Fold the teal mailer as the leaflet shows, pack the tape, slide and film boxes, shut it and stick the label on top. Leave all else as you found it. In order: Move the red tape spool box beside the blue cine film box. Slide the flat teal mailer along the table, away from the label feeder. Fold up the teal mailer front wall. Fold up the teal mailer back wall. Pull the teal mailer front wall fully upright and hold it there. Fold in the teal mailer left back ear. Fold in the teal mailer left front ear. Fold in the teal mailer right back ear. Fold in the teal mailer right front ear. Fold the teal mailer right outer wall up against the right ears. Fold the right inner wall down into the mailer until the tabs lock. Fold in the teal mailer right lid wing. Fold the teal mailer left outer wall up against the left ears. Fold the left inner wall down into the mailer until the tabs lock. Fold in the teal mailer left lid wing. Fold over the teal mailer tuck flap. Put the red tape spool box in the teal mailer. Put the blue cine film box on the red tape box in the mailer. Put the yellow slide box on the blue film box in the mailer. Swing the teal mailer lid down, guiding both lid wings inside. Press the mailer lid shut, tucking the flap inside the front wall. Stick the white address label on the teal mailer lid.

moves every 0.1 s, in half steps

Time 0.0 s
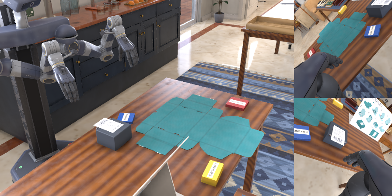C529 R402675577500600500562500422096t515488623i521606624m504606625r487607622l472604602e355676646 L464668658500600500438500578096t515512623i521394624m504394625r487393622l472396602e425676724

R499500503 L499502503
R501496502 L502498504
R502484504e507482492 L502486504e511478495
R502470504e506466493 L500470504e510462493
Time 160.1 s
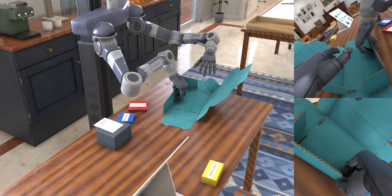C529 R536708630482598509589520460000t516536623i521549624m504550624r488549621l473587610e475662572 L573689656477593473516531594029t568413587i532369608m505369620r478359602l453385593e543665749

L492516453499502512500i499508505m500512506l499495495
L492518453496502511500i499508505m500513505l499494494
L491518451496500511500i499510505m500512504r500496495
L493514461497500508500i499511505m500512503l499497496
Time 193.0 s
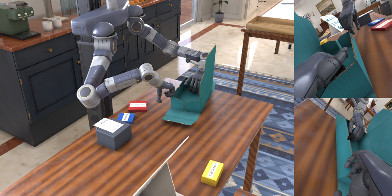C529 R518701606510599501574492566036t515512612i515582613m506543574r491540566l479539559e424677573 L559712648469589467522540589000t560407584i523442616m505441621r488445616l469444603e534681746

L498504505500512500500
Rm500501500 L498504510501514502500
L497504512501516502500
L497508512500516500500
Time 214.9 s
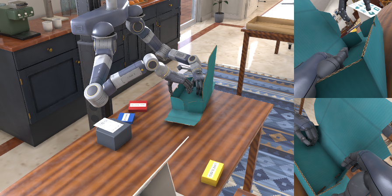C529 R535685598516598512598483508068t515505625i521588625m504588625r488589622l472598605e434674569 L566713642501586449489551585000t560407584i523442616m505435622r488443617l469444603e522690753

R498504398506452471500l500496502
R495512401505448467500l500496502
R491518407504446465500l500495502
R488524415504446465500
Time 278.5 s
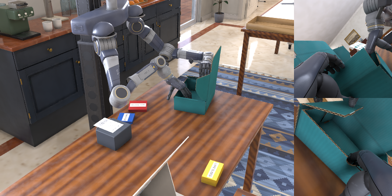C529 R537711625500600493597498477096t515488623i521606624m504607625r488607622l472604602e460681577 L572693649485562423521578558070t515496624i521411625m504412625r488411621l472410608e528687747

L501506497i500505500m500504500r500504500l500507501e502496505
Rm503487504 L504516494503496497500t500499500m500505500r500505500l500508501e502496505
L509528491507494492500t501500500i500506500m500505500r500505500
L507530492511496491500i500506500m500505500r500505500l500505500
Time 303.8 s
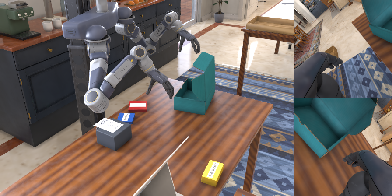C529 R508684590493600496599506484096t515488623i521606624m504606625r488607622l472604602e437674558 L557674715509599495413510549096t515512623i521395625m504394625r488393622l472397602e497684767

B480442548
B479440551
B478440551
B479442550
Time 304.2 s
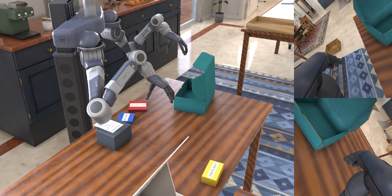C529 R508685579493600495600507500096t515488623i521606624m504606625r488607622l472604602e442674537 L537675710508600497407509535096t515512623i521395625m504394625r488393622l472397602e467685754

B481446546
B482453540
B485462533
B489472524
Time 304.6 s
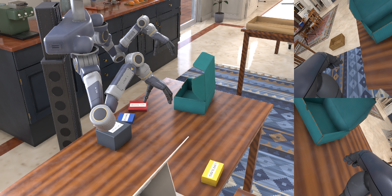C529 R505684574495600493599506511096t515488623i521606624m504606625r488607622l472604602e449673521 L518675708510599497403510523096t515512623i521395625m504394625r488393622l472397602e444685739

B493483515
hold
hold
hold
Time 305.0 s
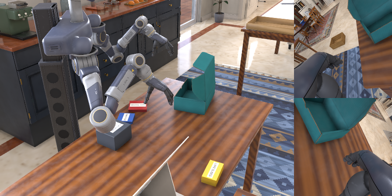C529 R506685572494600493599507513096t515488623i521606624m504606625r488607622l472604602e449673518 L518675706509600497403509522096t515512623i521395625m504394625r488393622l472397602e441684736

hold
hold
hold
hold
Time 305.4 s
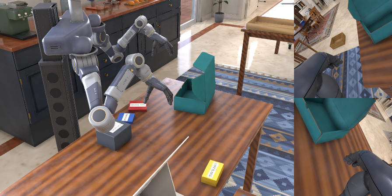C529 R506684572494600493599507513096t515488623i521606624m504606625r488607622l472604602e449673518 L517675706509600497403510522096t515512623i521395625m504394625r488393622l472397602e441684736

hold
hold
hold
hold
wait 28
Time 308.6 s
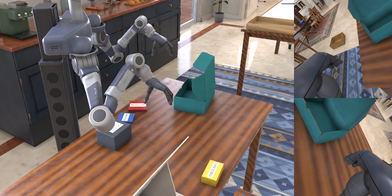C529 R506684572494600493599507513096t515488623i521606624m504606625r488607622l472604602e449673518 L517675706509600497403510522096t515512623i521395625m504394625r488393622l472397602e441684736

Re483498492
Re479476479
Re476456467
Re475446463
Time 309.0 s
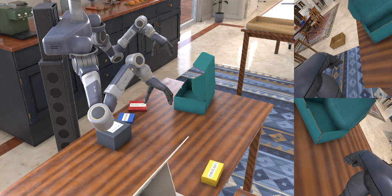C529 R506684572494600493599507513096t515488623i521606624m504606625r488607622l472604602e448668514 L517675706509600497403510522096t515512623i521395625m504394625r488393622l472397602e441684736

Re474442466
Re473440470
Re475458478
hold
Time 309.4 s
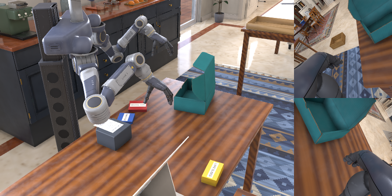C529 R506684572494600493599507513096t515488623i521606624m504606625r488607622l472604602e446655509 L517675706509600497403510522096t515512623i521395625m504394625r488393622l472397602e441684736

hold
hold
hold
Lt500501500i500497499
Lt500506498i500491496m500495498r500498499l500499500
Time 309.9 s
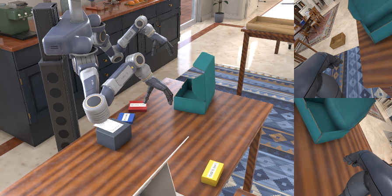C529 R506684572494600493599507513096t515488623i521606624m504606625r488607622l472604602e446655509 L517675706509600497403510522096t515513623i521394624m504394625r488393621l472397602e441684736

Lt500514492i500483490m500488493r500491495l500495497
Lt502519487i500480486m500482488r500487492l499490493
Lt500517487i500482486m500483487r500481486l498483485
Lt501510491m500488490
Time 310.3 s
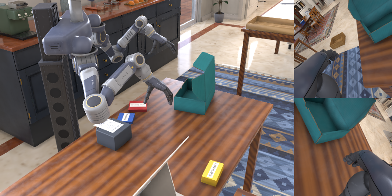C529 R506684572494600493599507513096t515488623i521606624m504606625r488607622l472604602e446655509 L517675706509600497403510522096t516534609i521373610m504374612r488375610l470382592e441684736

Lt499504496i500496495r500490492
Lt499501498l499495495
hold
R504498489501498497500 L495508485500506500500t500493506i500510508m500508507r500510508l502508508
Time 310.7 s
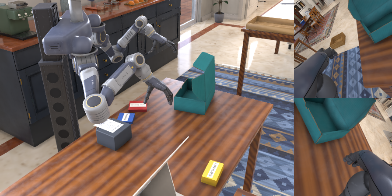C529 R506684572494600493599506513096t515488623i521606624m504606625r488607622l472604602e446655509 L517675706509600497403510523096t515536607i521371608m504370609r487369605l470377586e441684736

R507490466502494495500 L484514455501520502500t500488510i500512510m500512510r500513510l502511511
R509482441506492493500 L470520424503532501500i500512509m500512509r500513509l502505505
R509478419507488490500e388518491 L460526397503542501500t500492506i500505504m500505504r500505504l500502502
R511474407508486488500e391520501 L454528385503548503500t500496503i500501501m500501500r500503502
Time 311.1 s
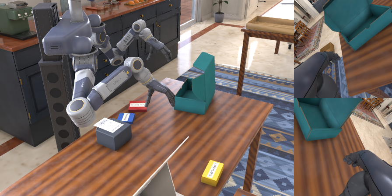C529 R508680557501600497598500521096t515488623i521606624m504606625r488607622l472604602e431657507 L510679687508600497412508547096t515523617i521384618m504382619r488383616l472387596e441688732

R514472406507486486500e407524509 L452530379502552504500t500496501i500506502m500503500r500501501
R514476415506488489500e432520511 L453532381502550504500t500503497i500502501m500502502
R511480431505490491500 L454532380502550504500t500501499
R506488455504492494500 L454530380502550504500t500495502i500501500m500499500e551496472
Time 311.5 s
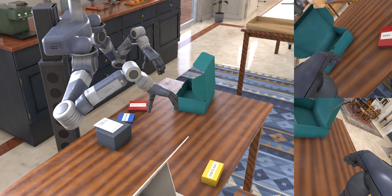C529 R510675540509600503595490528096t515488623i521606624m504606625r488607622l472604602e418661508 L499685660504600497436505577096t515522617i521386619m504384620r488384616l472387596e447690727

R505496482 L453528381503550503500t500482506i500509503m500504500e558492469
R504500498 L453528381503550501500t500499500i501498499m500501500e565490460
L454530378501550502500t500497501i500500501m500503501e572488450
L454530378502550504500t500510497i500495498m500498500
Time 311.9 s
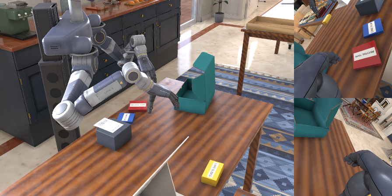C529 R510674539510599503595490529096t515488623i521606624m504606625r488607622l472604602e417661508 L489690636502600499465502594096t515515620i521387620m504386620r488384616l472387596e459688719

L454530380502550504500t500506498i500498499
L458526392501546502500
L466522410501538502500
L480516441498524501500
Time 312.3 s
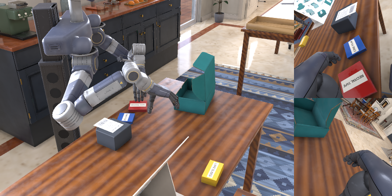C529 R510674539510599503595490529096t515488623i521606624m504606625r488607622l472604602e418661508 L479696611500600501501499600096t515521618i521385619m504384620r488384616l472387596e473685705

L493508475498510501500
hold
hold
hold
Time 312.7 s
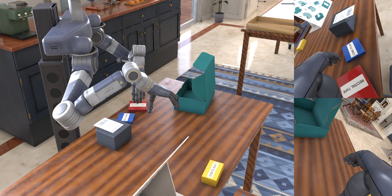C529 R510674539510599503595490529096t515488623i521606624m504606625r488607622l472604602e418661508 L478696609500600500503500600096t515521618i521385619m504384620r488384616l472387596e474685702

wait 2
R504502505 L506502504
R507502506 L507504506
R506502504 L507504506
hold
